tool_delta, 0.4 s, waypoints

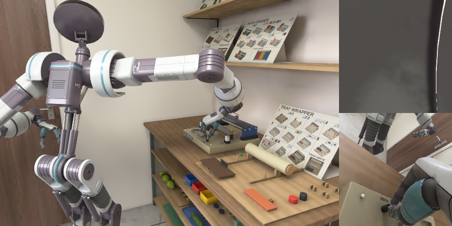R 222 491 1407, -11 95 30, -99 -10 -4, 0, tips 21 46 153, 25 68 155, 8 55 86. L -773 553 1470, 17 89 -43, -98 19 2, 93, tips 21 -1 153, 30 -115 154, 6 -115 154. Base. Camera 1397, -1 24 97, 100 2 0

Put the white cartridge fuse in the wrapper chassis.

R502500506500500500501t501505499i501495498m500500500 L499501500500500500499t500500500i500500500m500500500 B500500500
